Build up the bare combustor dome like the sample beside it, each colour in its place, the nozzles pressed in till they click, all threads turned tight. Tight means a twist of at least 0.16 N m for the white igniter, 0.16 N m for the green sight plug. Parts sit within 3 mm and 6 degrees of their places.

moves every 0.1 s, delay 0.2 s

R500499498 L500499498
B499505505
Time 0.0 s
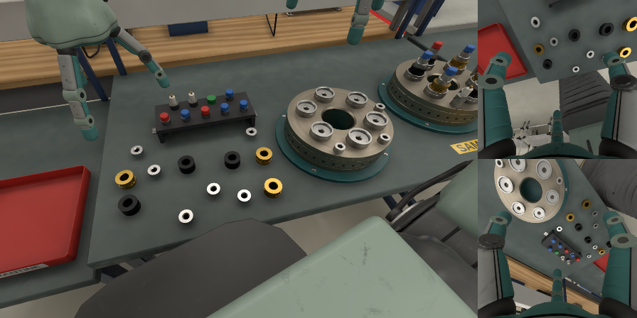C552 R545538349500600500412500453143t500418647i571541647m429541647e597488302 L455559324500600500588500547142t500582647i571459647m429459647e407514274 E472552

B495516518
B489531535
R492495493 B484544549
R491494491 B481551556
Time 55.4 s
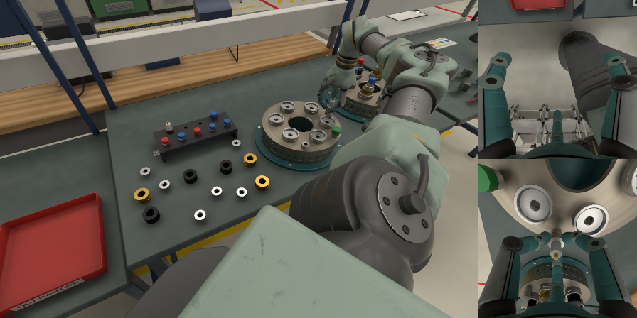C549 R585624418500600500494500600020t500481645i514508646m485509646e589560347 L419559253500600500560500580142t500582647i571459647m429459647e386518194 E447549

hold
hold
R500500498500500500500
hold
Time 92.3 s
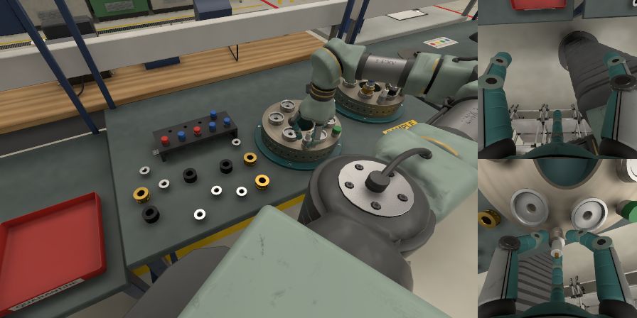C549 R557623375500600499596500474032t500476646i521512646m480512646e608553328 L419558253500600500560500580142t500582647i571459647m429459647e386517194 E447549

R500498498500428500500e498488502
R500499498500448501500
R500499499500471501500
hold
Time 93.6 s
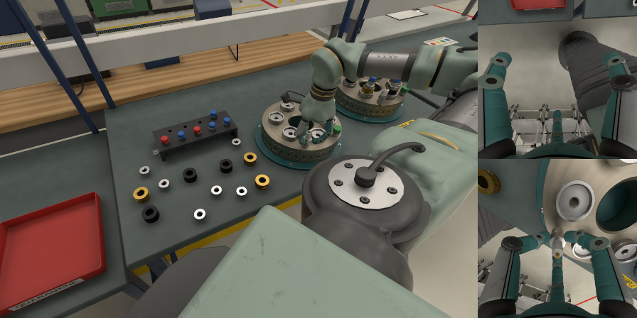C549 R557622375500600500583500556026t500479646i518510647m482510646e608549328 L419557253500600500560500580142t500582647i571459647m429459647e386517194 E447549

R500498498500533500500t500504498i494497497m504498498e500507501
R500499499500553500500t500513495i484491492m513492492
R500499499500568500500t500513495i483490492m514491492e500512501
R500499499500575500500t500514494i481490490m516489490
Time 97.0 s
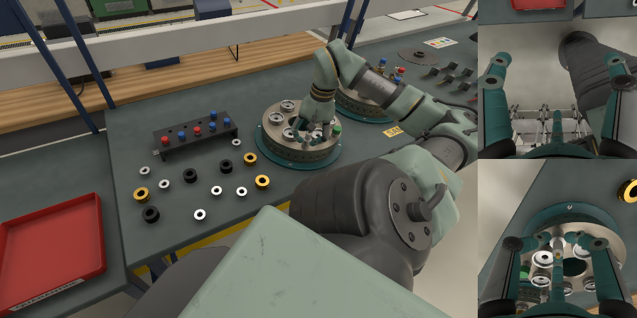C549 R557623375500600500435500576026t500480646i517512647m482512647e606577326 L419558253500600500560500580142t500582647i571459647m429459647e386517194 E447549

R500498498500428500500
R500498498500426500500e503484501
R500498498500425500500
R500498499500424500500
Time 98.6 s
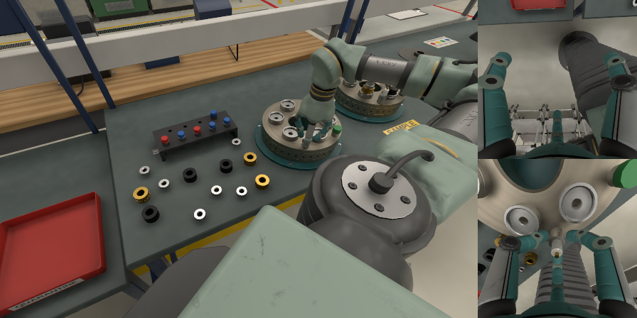C549 R557623374500600500577500436033t500476647i521512646m479512646e609555327 L419557253500600500560500580142t500582647i571459647m429459647e386517194 E447549

R500498499500424501500
R500499499500425500500e497488503
R500499499500429500500
R500499499500448500500
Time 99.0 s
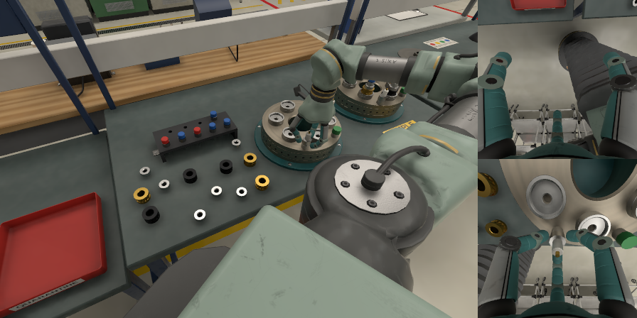C549 R557623374500600500599500516033t500476647i521512646m479512646e608551328 L419558253500600500560500580142t500582647i571459647m429459647e386517194 E447549

hold
hold
R501498498500497500500
hold
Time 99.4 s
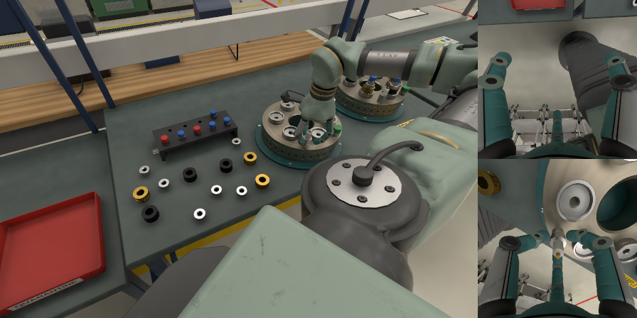C549 R557622374500600500582500558033t500476647i521512646m479512646e608548328 L419557253500600500560500580142t500582647i571459647m429459647e386516194 E447549

hold
hold
R499499499500501500500t500505500i496497500m504498500
R499499499500502500500
R499499500500503500500t500505500m504497500
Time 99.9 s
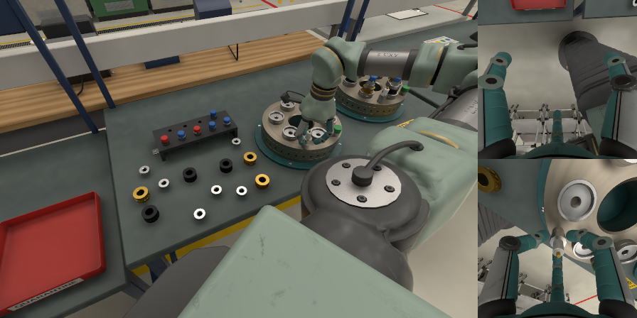C549 R557622374500600500581500558032t500477647i520512646m479512646e608548328 L419557253500600500560500580142t500582647i571459647m429459647e386516194 E447549

R500499499500504500500t500505500i501500500m504497500
R500499499500507500500t500501500i501500500m504497500
R500499498501514500500t500502499i498499499m501499499e501506500
R500499499501533500500t500509495i488493494m510494494
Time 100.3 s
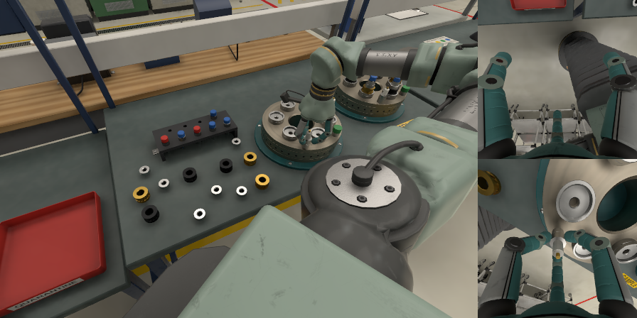C549 R557622374500600499584500555025t500481647i519511647m483510647e608548328 L419557253500600500560500580142t500582647i571459647m429459647e386517194 E447549

R500499499501553500500t500516492i480489489m517489489
R500499499500568500500i480489489m518489489e500510501
R501498499500575500500i482489490
R501498499500577500500t500516492i481488489m518489489e501515500
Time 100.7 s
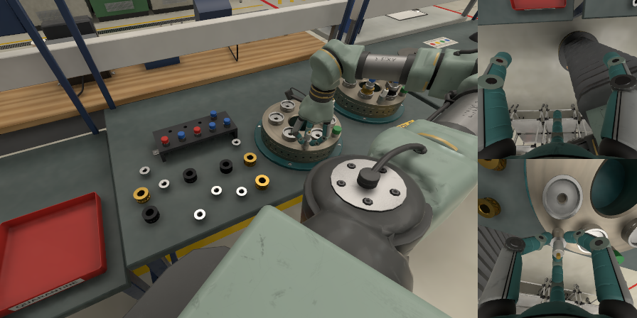C549 R557623374500600500600500509021t500482646i517510646m485509646e608551328 L419558253500600500560500580142t500582647i571459647m429459647e386517194 E447549

R501498499500578500500t500518491i479487487m520488487
R501498499500578500500t500520489i476486485m522487485e500516500 Le500501501
R501498498500578500500t500521488i475485484m524486484
R501498498500578500500t500521489e499515500
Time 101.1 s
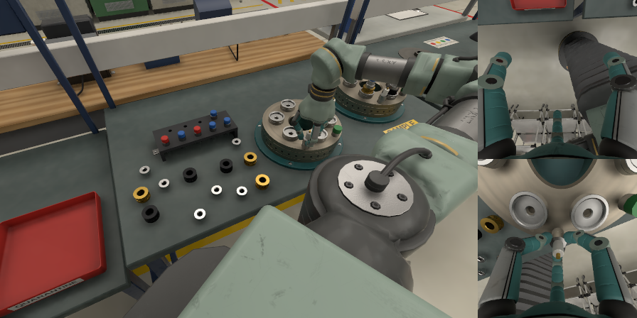C549 R557622375500600500571500430020t500482646i517510646m485508645e609555327 L419557253500600500560500580142t500582647i571459647m429459647e386517194 E447549

R501498498500578500500i476485485
R501498498500578500500e499514500
R501498497500578500500
R501498497500578500500e498518500
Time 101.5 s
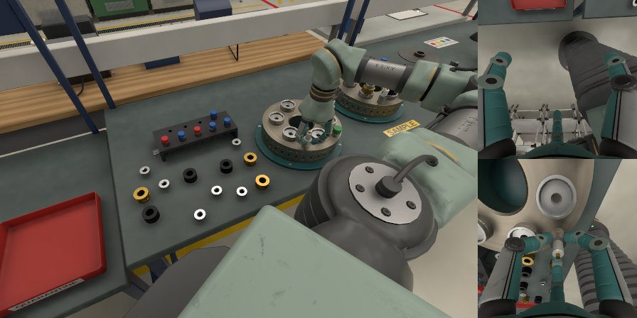C549 R557623375499600500491500400020t500483646i516510646m485508645e609560327 L419558253500600500560500580142t500582647i571459647m429459647e386517194 E447549

R501498497499578500500
R501498497499578500500
R501498497499578500500e496519501
R500498497500578500500
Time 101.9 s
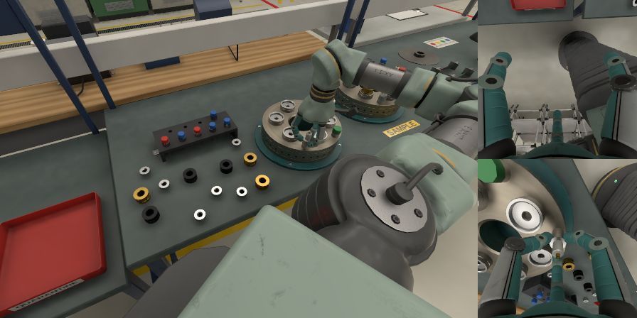C549 R557623375500600500418500443020t500483646i516510646m485508645e609566326 L419558253500600500560500580142t500582647i571459647m429459647e386517194 E447549

R500498497500578500500i477484484
R500498497500578500500e495520501
R500498497500576500500
R499498497500563500500
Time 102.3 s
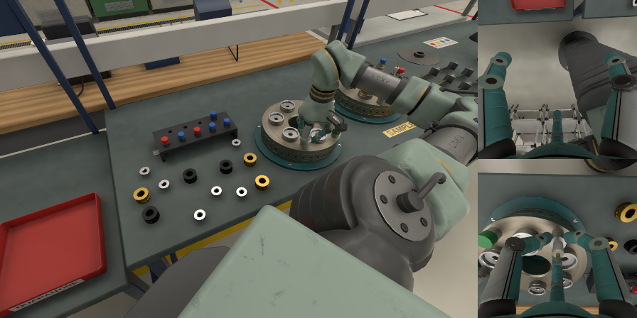C549 R557624375500600500404500527020t500483646i516510646m485508645e608572326 L419558253500600500560500580142t500582647i571459647m429459647e386517194 E447549

R499498497500547500500
R499498497500528501500
hold
hold
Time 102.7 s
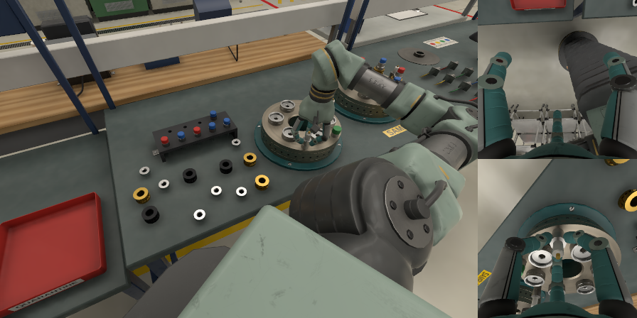C549 R557624375500600500437500577020t500483646i516510646m485508645e606576326 L419558253500600500560500580142t500582647i571459647m429459647e385517194 E447549

hold
Ri477483484
hold
R499497498t500511495i488491493m513492493
R499496498t500501500i499500500m501500500
Rt500499500i501501500m499501500
R499498498t500498500i502501500m498501500
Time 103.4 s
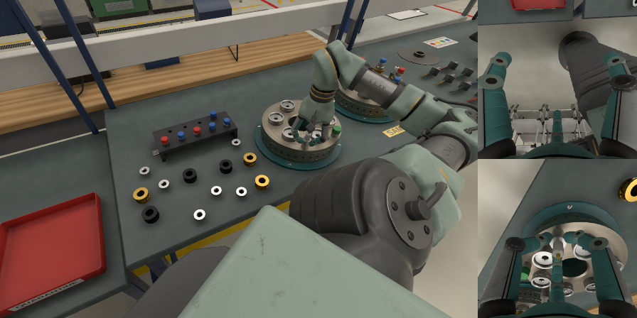C549 R557623375500600500440500580021t500482646i517510646m485508646e606577326 L419558253500600500560500580142t500582647i571459647m429459647e385517194 E447549

R499498498500487500500t500497499i503501499m498501499e499499502
R499498497500465500500
R499498497500445500500i501500500m499501499
R500498498500433500500t500499500e503483502
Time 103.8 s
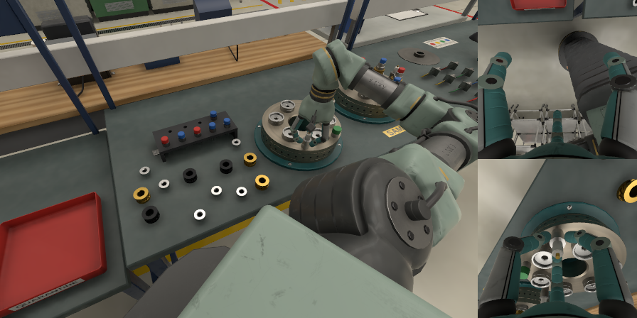C549 R557623375500600500435500576027t500479646i519511646m481510646e607576326 L419558253500600500560500580142t500582647i571459647m429459647e386517194 E447549

R500498498500429500500
R500498499500428500500
R500498499501428500500e501483503
R500498499501428500500
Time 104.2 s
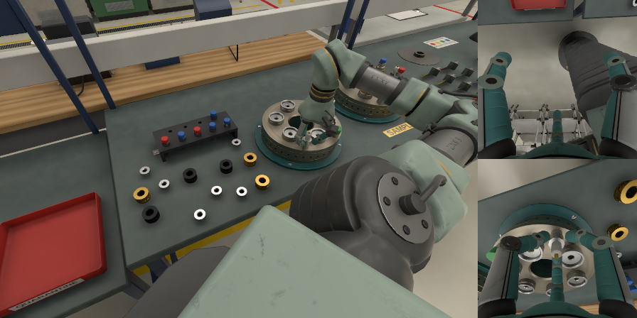C549 R556623374500600500401500513029t500478646i520512646m480511645e608570326 L419558253500600500560500580142t500582647i571459647m429459647e386517194 E447549

R500498498501427500500t500499500
R500499498500427500500e500484503
R500499498500427500500m500501501
R500498499500428500500i501501500m499501501e499488503
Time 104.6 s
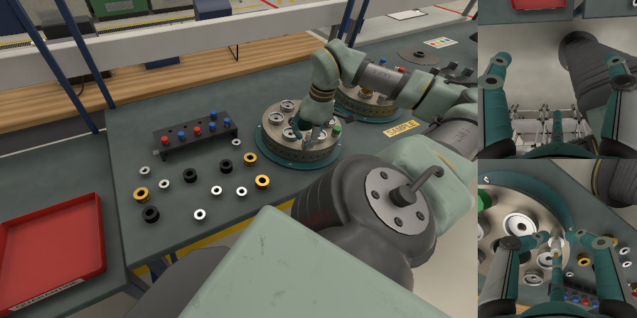C549 R556623374500600500423500437030t500477646i520511646m480511645e609564327 L419558253500600500560500580142t500582647i571459647m429459647e386517194 E447549

R500498499500428500500
R500498499500428500500t500499500
R501499499500427500500e499486503
R501498498500427500500i501500501
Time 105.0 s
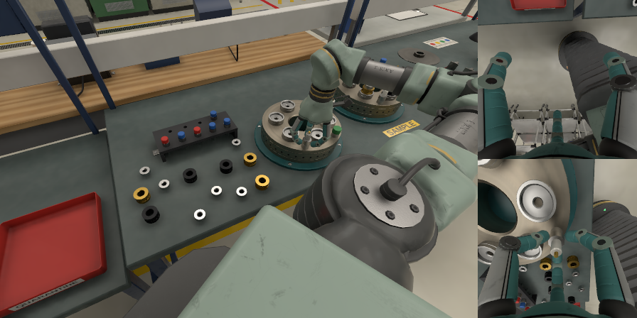C549 R556623374500600500493500400031t500477646i520512646m480512646e609559327 L419558253500600500560500580142t500582647i571459647m429459647e386517194 E447549

R500498498500427500500t500500501e499490502
R500498498500427500500
R500498499500427501500m499501500
R501499499500427500500e499490502
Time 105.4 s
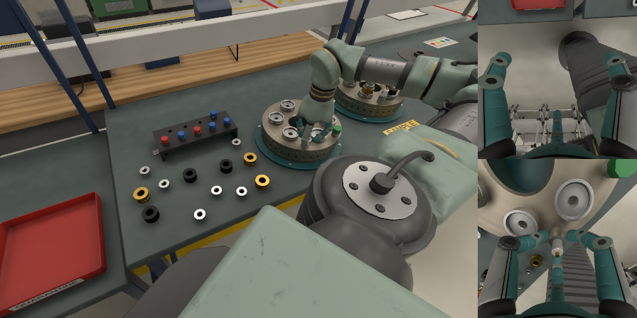C549 R556623374500600499569499427033t500476646i521512647m480512646e608555328 L419558253500600500560500580142t500582647i571459647m429459647e386517194 E447549

R500499499500428501500
R500499498501428500500
R500499498500428500500e498489502
R500498498500427500500
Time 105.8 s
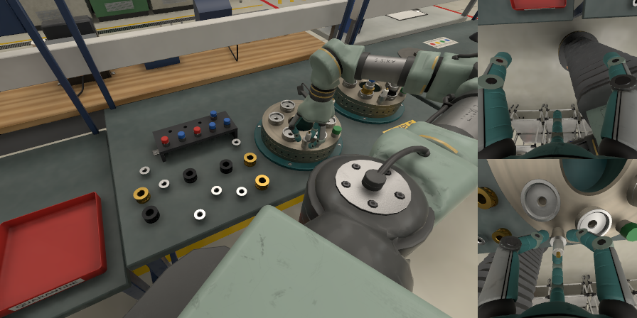C549 R556623374500600500600500501033t500476647i521512647m479512646e608552328 L419558253500600500560500580142t500582647i571459647m429459647e386517194 E447549

R501498499500439500500
R500498499500461500500
hold
R500498499
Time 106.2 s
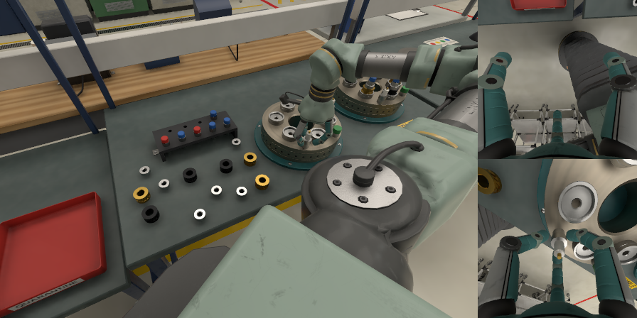C549 R556623374501600500572500569033t500476647i521512647m479513646e608547329 L419557253500600500560500580142t500582647i571459647m429459647e386517194 E447549

hold
hold
R501499498500501500500t500505500i496498500m503498501
R502499499500502500500t500506500i495497500
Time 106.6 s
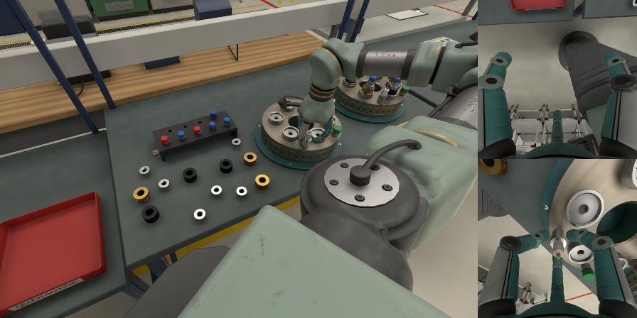C549 R556623374501600500565500576033t500476647i521512647m479513646e607547329 L419557253500600500560500580142t500582647i571459647m429459647e386517194 E447549

R502499499500503500500t500506500i495497500m504497500
R501499499500504500500t500506500i495497500m505497500e501504500
R501499498500507500500t500501499i499500499m505497499e501506500
R501499499500514500500t500503499i497499499m501499500
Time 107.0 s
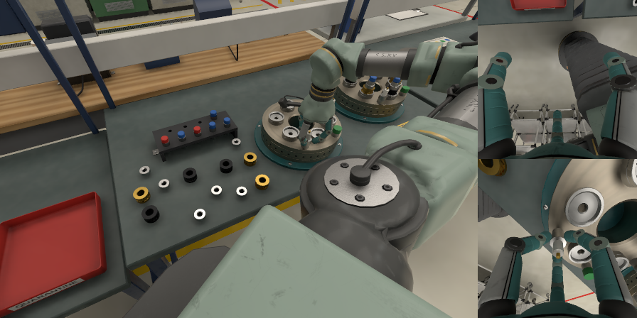C549 R557623374501600500567500574024t500481648i518510648m482510647e608547329 L419558253500600500560500580142t500582647i571459647m429459647e386517194 E447549

R501500499500533500500t500511495i487493493m511493494
R500499499500553500500t500517492i478488488m518489489
R500499499501568500500t500518492m518488489e501512500
R501498499501575500500t500519490i476488486m520487487
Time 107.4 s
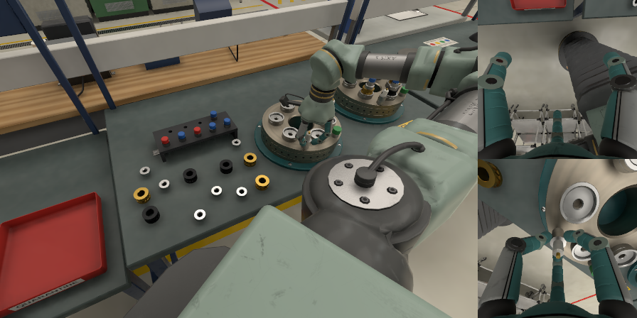C549 R557624374500600499586500550022t500482647i517509647m485510646e608550328 L419558253500600500560500580142t500582647i571459647m429459647e386517194 E447549

R501498498501577500500t500520489i476488485m521486486
R501498498500578500500t500522488i473486483m523485484e501512500
R501498498500578500500i472486482m524485483
R501498498500578500500e499514500
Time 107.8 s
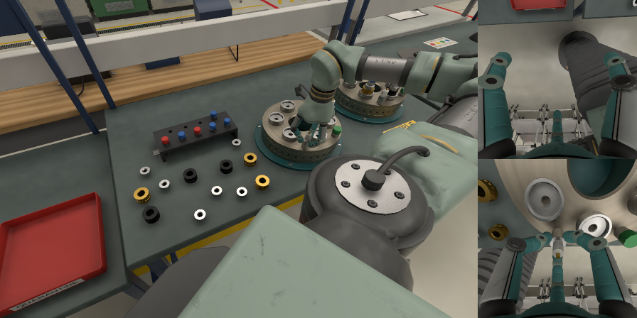C549 R557624374500600500595500468021t500483647i517509647m485509646e609553328 L419558253500600500560500580142t500582647i571459647m429459647e386517194 E447549

R502498498500578500500m524484483
R501498498500578500500e499516500
R501498497499579500500
R501498497499579500500
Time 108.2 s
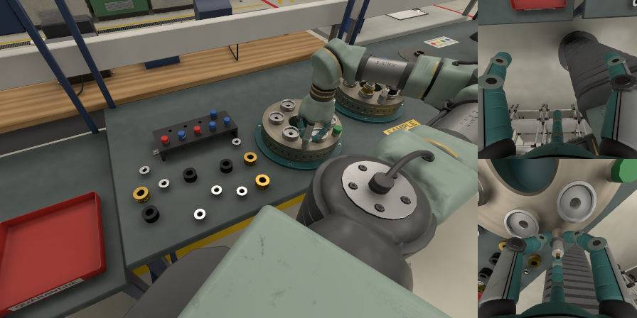C549 R557623375500600500536500407020t500483647i516509646m484509646e609557327 L419557253500600500560500580142t500582647i571459647m429459647e386517194 E447549

R501498497499578500500e499514500
R501498497500578500500
R501498497500578500500e498518500
R501498497500578500500
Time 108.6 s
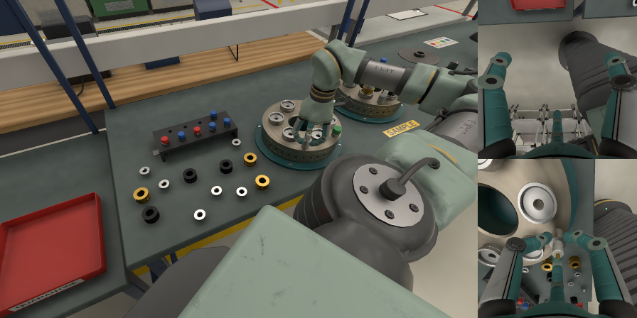C549 R557624375500600500451500413020t500483647i516509646m484509646e609562326 L419558253500600500560500580142t500582647i571459647m429459647e386517194 E447549

R500498497499578500500e496521501
R500498497499576500500i474485483
R500498497499568500500
R500498497500558500500
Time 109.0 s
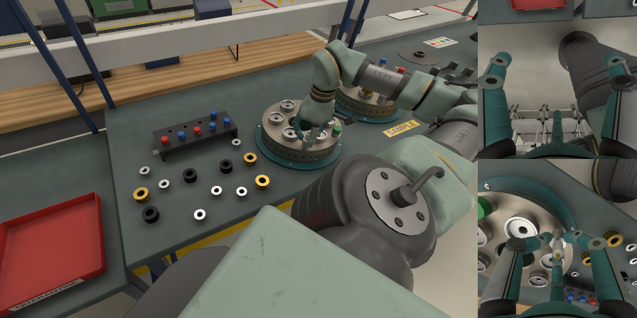C549 R557624375500600500402500482020t500483647i516509646m484509646e608569326 L419558253500600500560500580142t500582647i571459647m429459647e386517194 E447549

R500498497500550500500e497512501
R500498497500544500500
R500498497500535500500t500522488i471489482m522481483
R499498496500526500500i470491482
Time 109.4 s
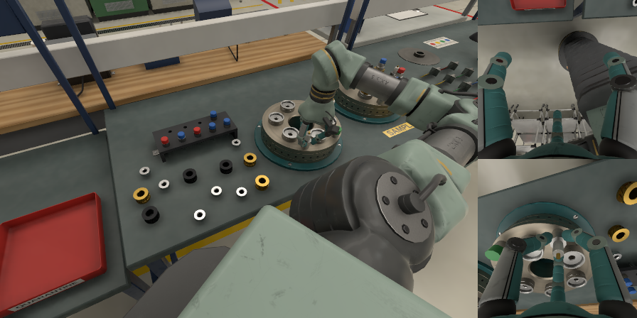C549 R557624375500600500409500542020t500483646i519505646m487512646e607573326 L419558253500600500560500580142t500582647i571459647m429459647e386517194 E447549

R499498496500516500500i469493482m519479484
hold
R500498498500500500500i468494482m518477484
hold
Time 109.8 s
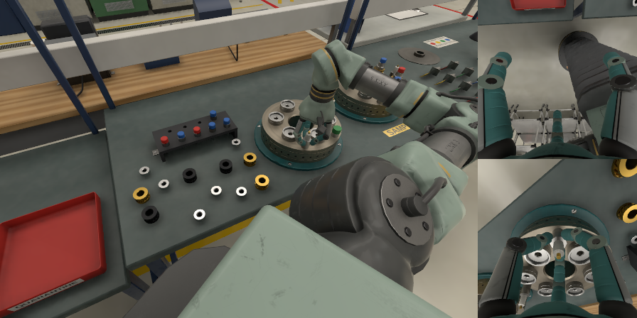C549 R557624375500600500421500561020t500484646i519504646m488513646e607574326 L419558253500600500560500580142t500582647i571459647m429459647e386517194 E447549

Ri467495482m518476483
hold
Rt501521488i467496482m518475483
Rt501521489i468495483m518477484
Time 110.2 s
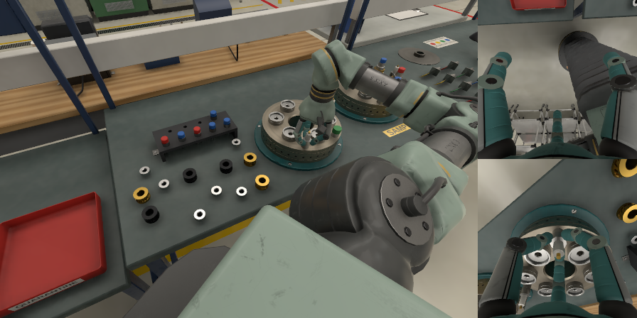C549 R557624375500600500420500560020t500484646i519505646m487512646e607574326 L419558253500600500560500580142t500582647i571459647m429459647e386517194 E447549

Rt500510496i485495494m510490494
R500497498t500499500i500499500m500501500
R500496498t500498500i501501500m499501500
Rt500497500i502502500m498501500
R500495499t500497499i503502499m497501499
R500493499t500491500i506506500m492502500
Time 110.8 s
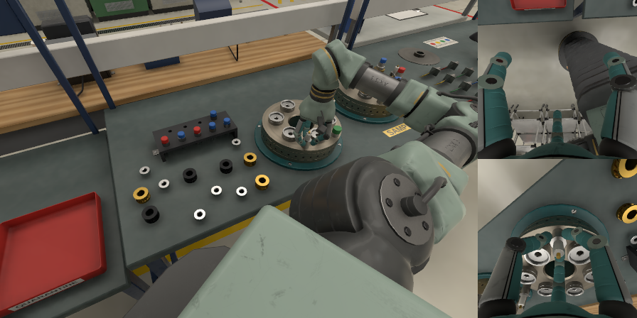C549 R557623375500600500420500560025t500481647i520505647m485514646e607573326 L419558253500600500560500580142t500582647i571459647m429459647e386517194 E447549

R500489499t500484500i512511500m484506500
R500484499t500485500i511511500m485505501
R500480499t500490500i507508500
R500477499
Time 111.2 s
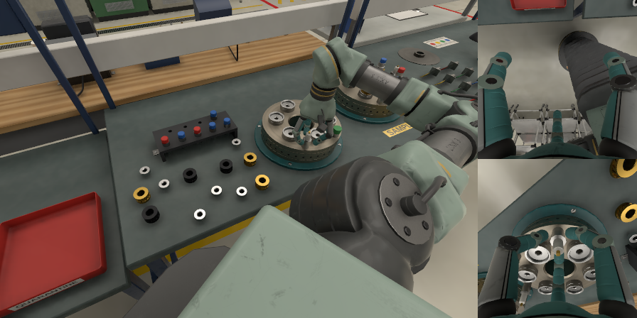C549 R557621375500600500420500560046t500469647i528513647m475517646e607572327 L419558253500600500560500580142t500582647i571459647m429459647e386517194 E447549

R498475498500494500500
R494473498500485500500m499500500
R486475498500471500500e493486513
R478481499500457500500
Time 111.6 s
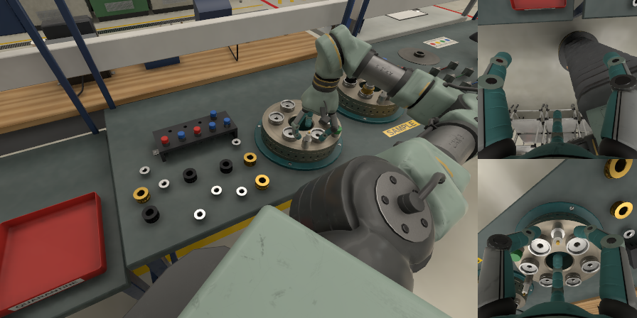C549 R557614375500600500418500557059t500462647i533519647m468519647e607568328 L419558253500600500560500580142t500582647i571459647m429459647e386517194 E447549

R469490498500447500500
R463499498500443500500
R459507498500441500500
R459513498500441500500e477492525
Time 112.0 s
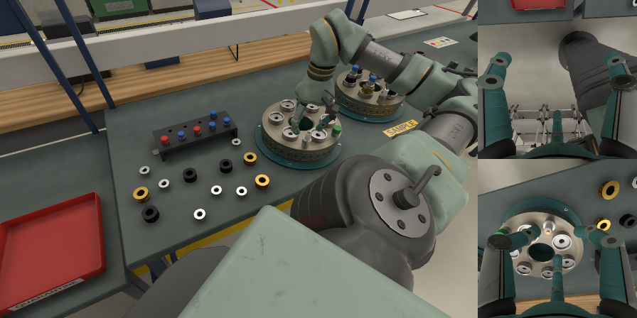C549 R549609375500600500401500514060t500462647i533519647m468519647e603563334 L419557253500600500560500580142t500582647i571459647m429459647e386517194 E447549

R460517498500441500500
R461520498500441501500
R462522498500441501500
R464525497500441501500
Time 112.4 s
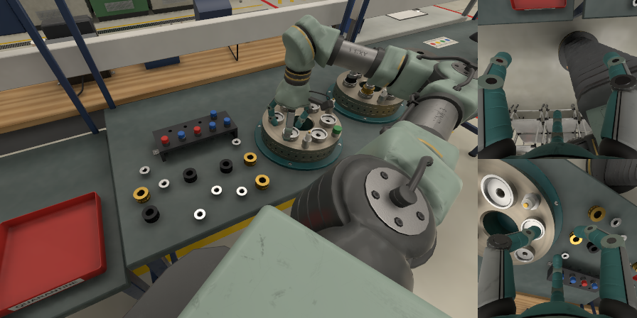C549 R536613375500600500414500449060t500462647i533519647m468519647e596560341 L419558253500600500560500580142t500582647i571459647m429459647e386517194 E447549

R466527497500441500500
R468529498500441500500
R471529498500440500500
R476529498500441501500
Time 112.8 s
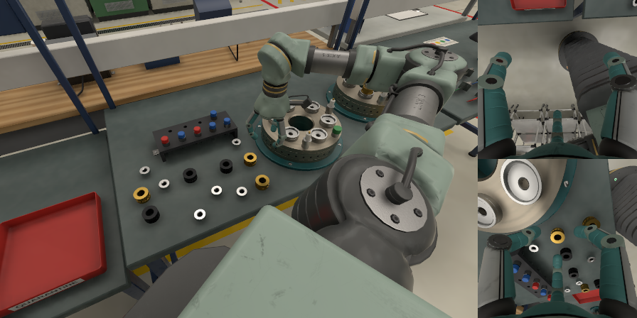C549 R524622374500600500465500406060t500462647i533519647m468519647e588557349 L419558253500600500560500580142t500582647i571459647m429459647e386517194 E447549

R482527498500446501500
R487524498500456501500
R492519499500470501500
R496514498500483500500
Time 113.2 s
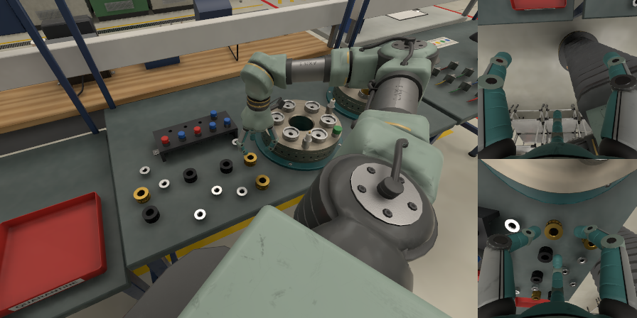C549 R516632374500600499528499404060t500462647i533519647m468519647e581557353 L420558253500600500560500580142t500582647i571459647m429459647e386517194 E447549

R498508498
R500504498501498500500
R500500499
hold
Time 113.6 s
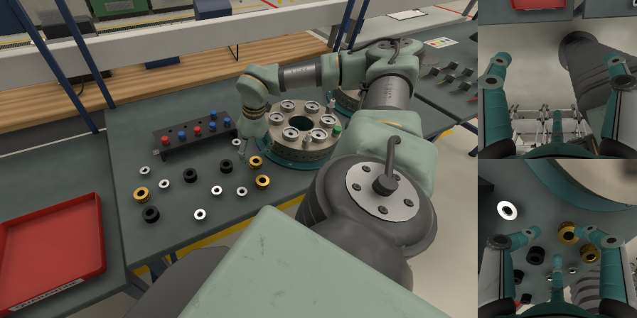C549 R515637374500600499548499412060t500462647i533519647m468519647e579557354 L420558253500600500560500580142t500582647i571459647m429459647e386517194 E447549

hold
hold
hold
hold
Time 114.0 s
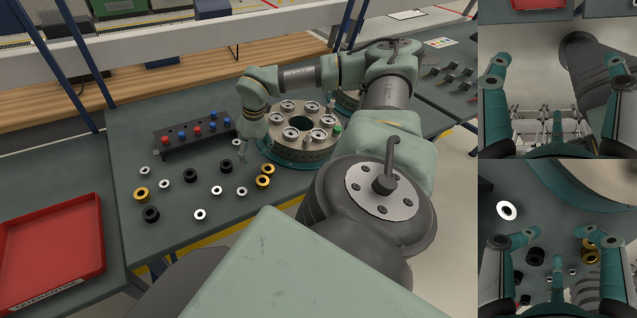C549 R514637374500600500547500412060t500462647i533519647m468519647e579557354 L420558253500600500560500580142t500582647i571459647m429459647e386517194 E447549

R500498499
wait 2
R500494499500504500500
R501490498500508500500
R504483496500514500500
R507477493500519500500
R513475488500522500500
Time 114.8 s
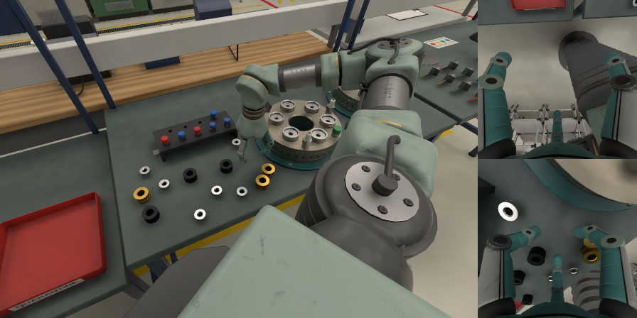C549 R515636374500600500543500410060t500462647i533519647m468519647e580557354 L420558253500600500560500580142t500582647i571459647m429459647e386517194 E447549

R518478483500524500500
R523486478500524500500
R525496476500524500500e524506481
R524507477500524500500e522507482
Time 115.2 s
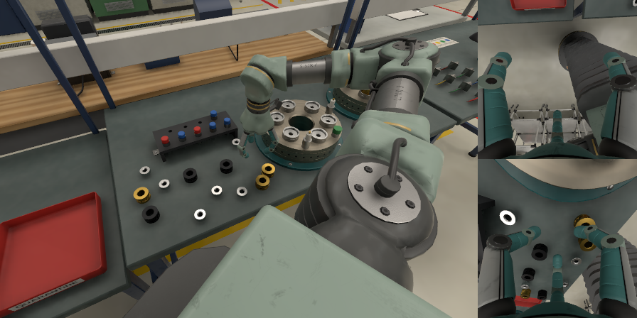C549 R519629371500600500519500402060t500462647i533519647m468519647e587557350 L420558253500600500560500580142t500582647i571459647m429459647e386517194 E447549

R520515481500523500500e517510485
R514519486500520500500e509506492
R509519491500515500500
R505516494500510499500
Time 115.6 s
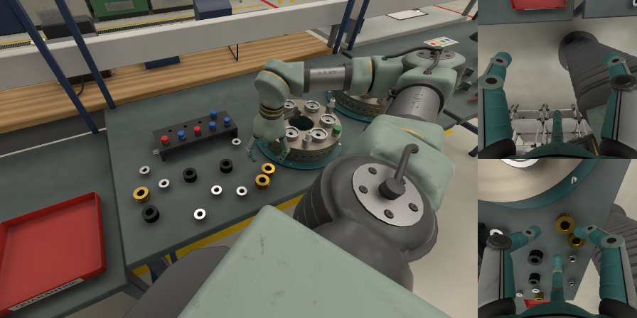C549 R526631364500600500492500400060t500462647i533519647m468519647e593559344 L419557253500600500560500580142t500582647i571459647m429459647e386517194 E447549

R503512496
hold
hold
hold
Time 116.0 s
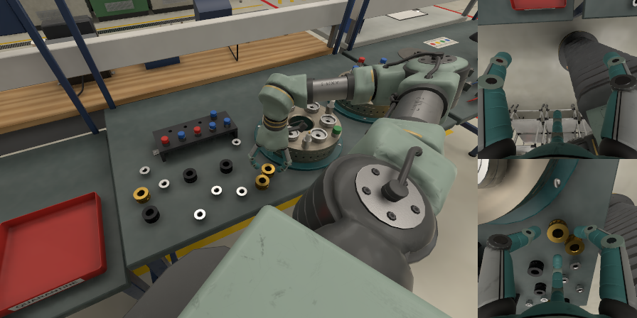C549 R528637362500600500481500402060t500462647i533519647m468519647e593560344 L419558253500600500560500580142t500582647i571459647m429459647e386517194 E447549

R500499499
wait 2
R500505499t500505500i495498500m504497500
R500512498
R500515498t500505500i495497500m504497500
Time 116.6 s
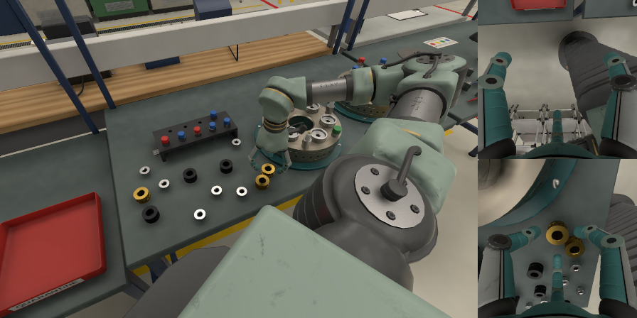C549 R528638362500600500481500402060t500462647i533519647m468519647e593560344 L419558253500600500560500580142t500582647i571459647m429459647e386517194 E447549

R500514498t500505500i496497500m505497500
R500510499t500505500i496497500m505497500
R500506499501500501500t500505500i495497500m505497500
R500503499t500505500i495497500m505497500
